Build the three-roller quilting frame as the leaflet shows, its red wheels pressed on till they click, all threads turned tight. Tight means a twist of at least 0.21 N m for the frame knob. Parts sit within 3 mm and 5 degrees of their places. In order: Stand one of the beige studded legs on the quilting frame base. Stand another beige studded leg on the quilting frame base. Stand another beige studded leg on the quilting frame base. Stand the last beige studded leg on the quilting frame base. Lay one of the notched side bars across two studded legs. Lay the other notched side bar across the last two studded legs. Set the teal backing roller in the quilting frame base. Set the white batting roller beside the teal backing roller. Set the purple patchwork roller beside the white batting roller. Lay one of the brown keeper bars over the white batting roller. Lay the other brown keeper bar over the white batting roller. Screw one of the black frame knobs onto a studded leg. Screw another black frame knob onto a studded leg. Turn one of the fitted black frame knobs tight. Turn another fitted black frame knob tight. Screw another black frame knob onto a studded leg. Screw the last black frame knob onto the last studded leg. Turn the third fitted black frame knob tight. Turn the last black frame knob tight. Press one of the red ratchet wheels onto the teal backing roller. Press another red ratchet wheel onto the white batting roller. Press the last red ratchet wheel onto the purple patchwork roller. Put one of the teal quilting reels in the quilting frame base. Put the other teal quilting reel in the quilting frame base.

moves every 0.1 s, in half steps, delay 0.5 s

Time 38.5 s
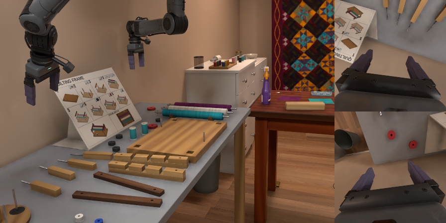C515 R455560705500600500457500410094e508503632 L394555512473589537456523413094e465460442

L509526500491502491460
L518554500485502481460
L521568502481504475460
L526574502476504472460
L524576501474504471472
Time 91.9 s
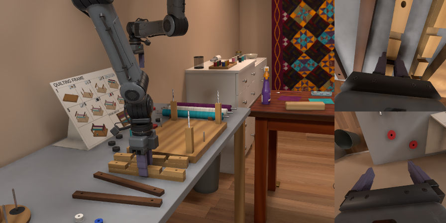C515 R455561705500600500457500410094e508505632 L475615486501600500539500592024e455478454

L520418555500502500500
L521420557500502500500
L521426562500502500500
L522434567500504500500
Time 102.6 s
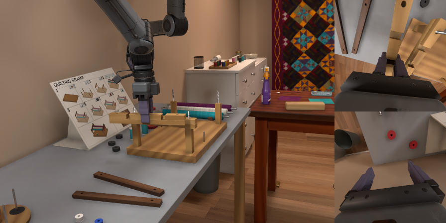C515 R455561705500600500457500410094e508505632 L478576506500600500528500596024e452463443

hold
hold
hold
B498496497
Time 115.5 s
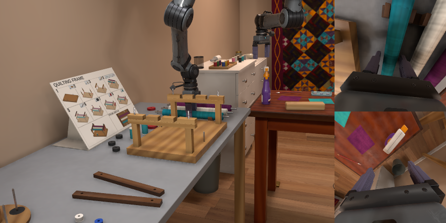C515 R639561745500600500418500443094e648505655 L523614634500600500543500590045e511496573

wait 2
L500476500
L500448500
L499424497500508500500
L500406496500518500500
L499400493500528500500e473478464
L498402490500536500500
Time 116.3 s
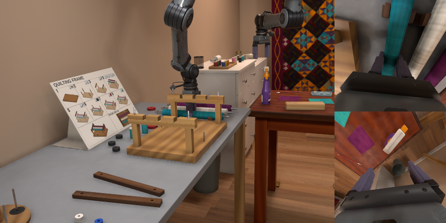C515 R639561745500600500418500443094e648505655 L523614634500600500543500590035e511496573

L500402487498538499500
L500402482498536499500
L497410474498536499500
L500422464498538499500e462464488
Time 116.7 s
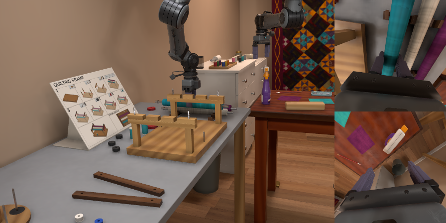C515 R639561745500600500418500443094e648505655 L523598634499600500548500587035e505492566

L499436457500538500500e449450486
L499448448498538499500e445440481
L500462437498538499500e458442468
L500476433500536500500e474444449
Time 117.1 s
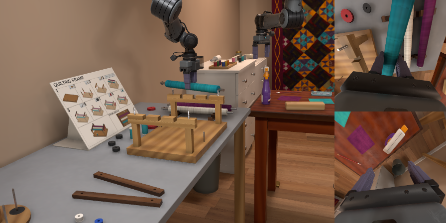C515 R639561745500600500418500443094e648505655 L523575631500600501570500571035e498487560

L503490423500536500500
L501498418500538500500
L501506413498538499500
L500510411501536498500
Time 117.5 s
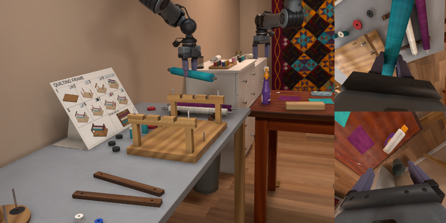C515 R639561745500600500418500443094e648505655 L522561621500600501588500547035e488476557

L500514406501536498500
L499518403500536500500
L500524402500536500500
L499526399500538500500
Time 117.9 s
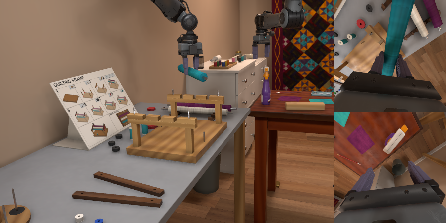C515 R639561745500600500418500443094e648505655 L522558604499600500598501520035e483463544

L497528398502538501500
L498534405502534501500
L500544428500526500500
L502550456500518500500
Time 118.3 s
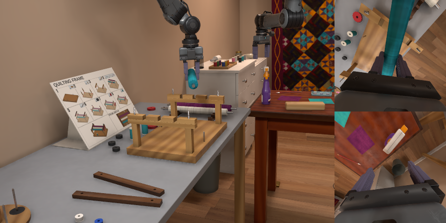C515 R638561745500600500418500443094e648505655 L522561584500600500600500492035e481446534

L501544480
L501532494
L500518500
L499506502
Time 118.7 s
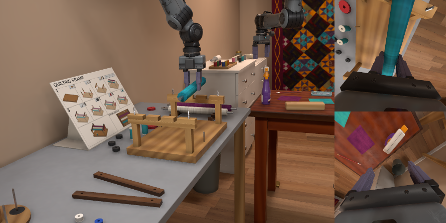C515 R638561745500600500418500443094e648505655 L521568562500600501594500465035e481438530

L497502501
hold
hold
hold
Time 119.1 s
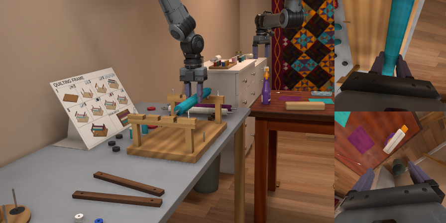C515 R639561745500600500418500443094e648505655 L521578556500600501590500457035e484444528

L500500500
L500502500
L500504500497500501500
L500508500
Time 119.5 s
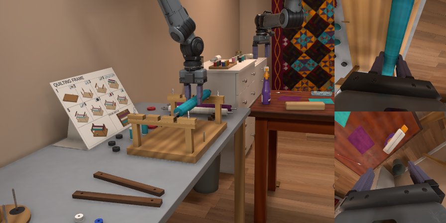C515 R639561745500600500418500443094e648505655 L521579556500600501590500457035e484445528

L500510500500500500500
L501510498
L501508498
L500510500
L500510500
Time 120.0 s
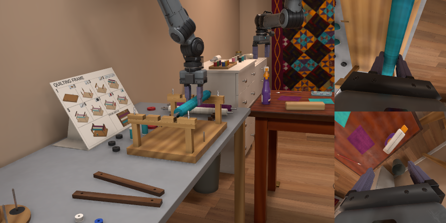C515 R639561745500600500418500443094e648505655 L521580556500600500590500457035e485446528

L500510500
L498508499
L500504500
hold
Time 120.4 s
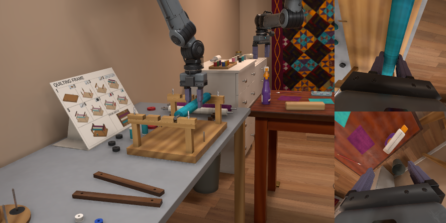C515 R639561745500600500418500443094e648505655 L521582556500600500590500457035e485448528

hold
L500500500500500500513
hold
hold
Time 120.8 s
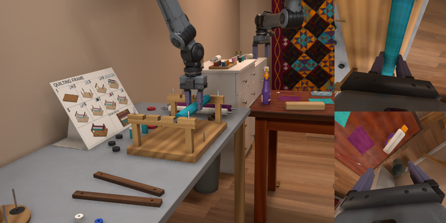C515 R639561745500600500418500443094e648505655 L521585556500600500590500457035e486450529

hold
hold
hold
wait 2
L500478500500500500504
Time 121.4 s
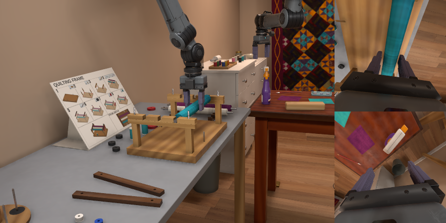C515 R639561745500600500418500443094e648505655 L521585556500600500590500457048e486450529

L501454503
L499440511500496500500
L501440530500488500500
L505464556500478500500
L506492579500470500500
L508504587500466500500
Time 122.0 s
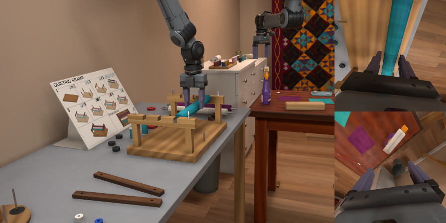C515 R639561745500600500418500443094e648505655 L521581556500600500590500457048e486449528

L507504589500464500500
L507502589500464500500
L506502588500464500500
L506502583498464499500
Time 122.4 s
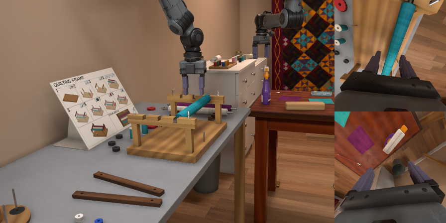C515 R638561745500600500418500443094e648505655 L522571565500600500595500469052e482442529

L507502580498464499500
L506502577500464500500
L507502575500464500500
L506506572500466500500
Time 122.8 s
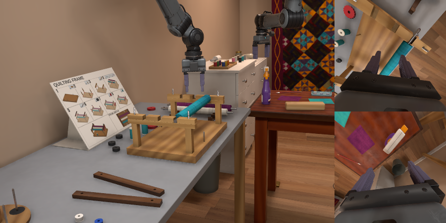C515 R639561745500600500418500443094e648505655 L524572585500600500600500496052e484453533

L505510572500466500500
L505518570500464500500
L506526568500464500500
L506532568499464502500
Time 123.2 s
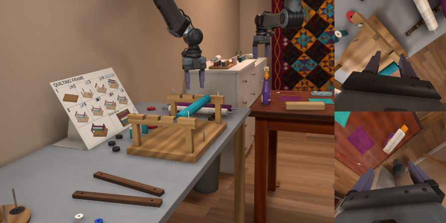C515 R639561745500600500418500443094e648505655 L526572602500600500597500524052e489467540

L505538570499466502500
L505546570500466500500
L505552567500464500500
L505558567500464500500
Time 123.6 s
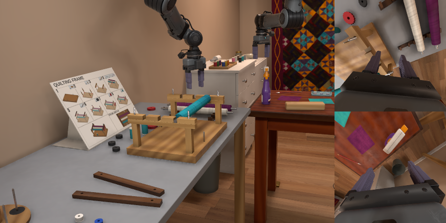C515 R638561745500600500418500443094e648505655 L527576618500600500587500549052e495480550

L505562565502466501500
L505556556502468501500
L504548547500472500500
L501534534502480501500
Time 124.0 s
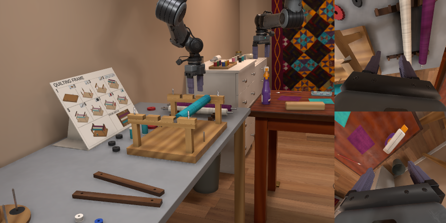C515 R639561745500600500418500443094e648505655 L529585633500600499571500571052e503490562

L502522523502488501500
L500510509500494500500
hold
L500500500
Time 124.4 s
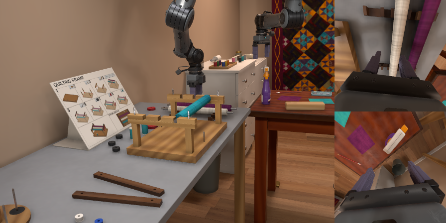C515 R639561745500600500418500443094e648505655 L531598647500600499550500587052e512497575

hold
L500502500
L500516500
L500532500
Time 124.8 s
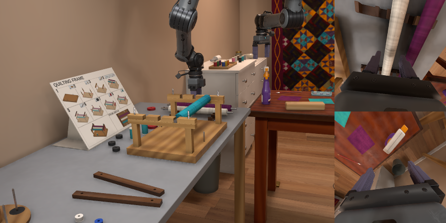C515 R639561745500600500418500443094e648505655 L531602651500600499543500590052e515499581

L502538501
L500536500
L500530500
L500524500502500501500
L500514500
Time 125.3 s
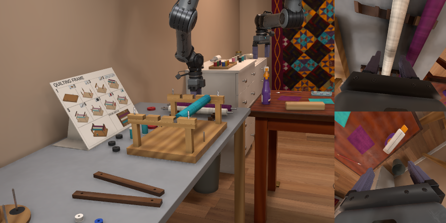C515 R638561745500600500418500443094e648505655 L531604651500600500543500590052e515499582

hold
hold
L500498500500500500460
L500500500500500500460
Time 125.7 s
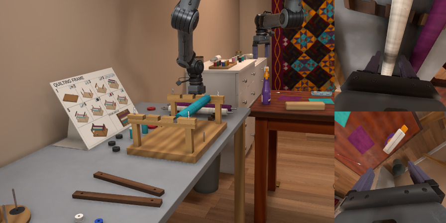C515 R639561745500600500418500443094e648505655 L531612651500600499543500590052e517499586

L498500499500500500460
L500500500
L500500500500500500460
L500500500500500500490
L500500500500500500490
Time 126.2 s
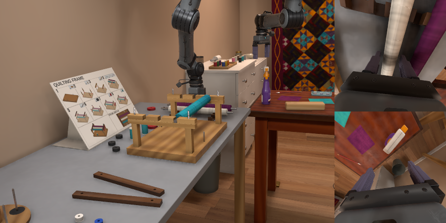C515 R639561745500600500418500443094e648505655 L531613651500600500543500590052e518499587

L500500500500500500490
hold
hold
hold
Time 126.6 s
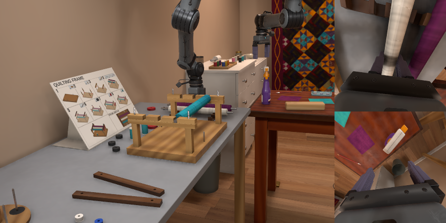C515 R639561745500600500418500443094e648505655 L531613651500600500543500590035e518499587

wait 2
L503476499
L501448498
L496426487500508500500
L493414474498518499500e476488445
L490412462498528499500e475486443
L489416454500536500500e471480445
L487416449500538500500
L486416448498536499500
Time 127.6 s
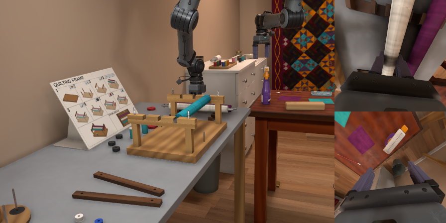C515 R639561745500600500418500443094e648505655 L531608651500600500543500590035e516499583

L485418445498536499500
L486420439498538499500e453462465
L484428434498538499500e430442470
L482440433498538499500e419424473
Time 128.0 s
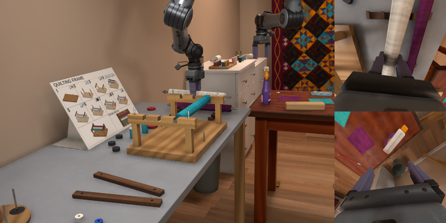C515 R639561745500600500418500443094e648505655 L529589643500600501560500580035e509495570

L484452429498536499500e430420465
R500500500 L485464428498536499500
L484476425498538499500
L482486424500538500500
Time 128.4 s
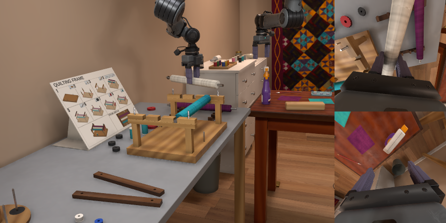C515 R639561745500600500418500443094e648505655 L526570631500600501580500560035e500488561

L479496420500536500500
L479504416501536498500
L480512414501538498500
L479516411500538500500
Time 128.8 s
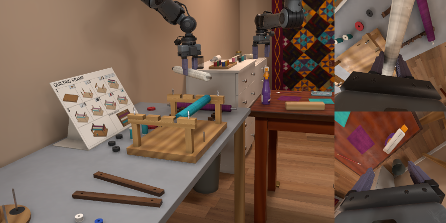C515 R638561745500600500418500443094e648505655 L522559616500600500594500535035e486472553

L478522409500536500500
L476528405500536500500
L476534405500536500500
L479538411500536500500
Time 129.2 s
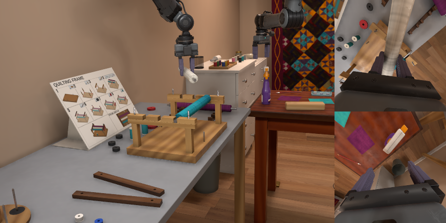C515 R638561745500600500418500443094e648505655 L517558598500600500600500506035e481454539

L484546434500528500500
L489552459500516500500
L498546481500506500500
L500532496500502500500
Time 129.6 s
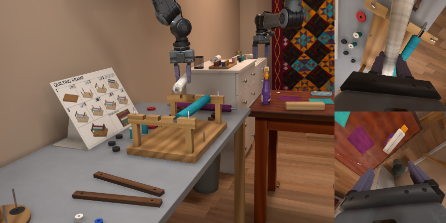C515 R638561745500600500418500443094e648505655 L511563578500600499597500478035e479439533

L498516499
L497506501
L500502500
L502502501
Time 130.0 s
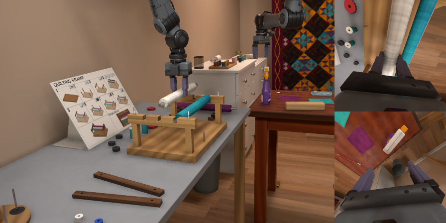C515 R638561745500600500418500443094e648505655 L507574563500600500591500458035e480439531

hold
hold
hold
hold
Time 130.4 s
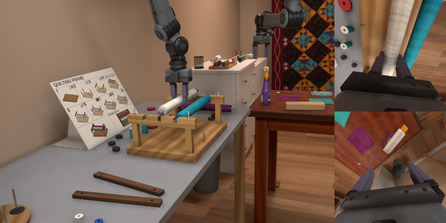C515 R638561745500600500418500443094e648505655 L507578562500600500590500457035e482443531

L497500501
L496504500
L498508499
L500510500
L500510500
L500510500
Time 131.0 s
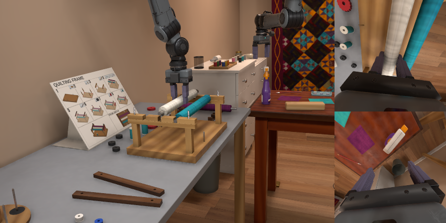C515 R639561745500600500418500443094e648505655 L507579562500600500590500457035e482443531

L500510500
L500510500
L498510499
L500508500
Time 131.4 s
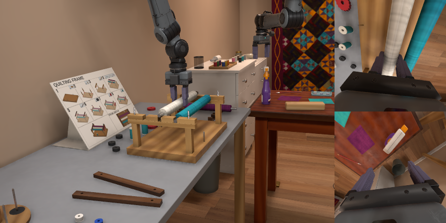C515 R639561745500600500418500443094e648505655 L507581562500600500590500457035e482445531

L500504500
hold
hold
hold
